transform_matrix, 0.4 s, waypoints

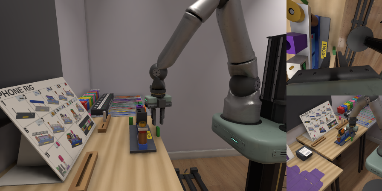R 422 -15 868, 0 0 -100, -97 -23 0, 26. Base. Camera 548 654 1129, -9 -98 -20, -100 9 -1
matrix: 0.231 -0.973 0.001 0.422 -0.973 -0.231 0.002 -0.015 -0.002 -0.002 -1.000 0.868; gripper: 0.026
base: 0.000 0.000 0.000

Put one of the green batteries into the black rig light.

matrix: 0.230 -0.973 0.002 0.422 -0.973 -0.230 0.002 -0.015 -0.002 -0.002 -1.000 0.844
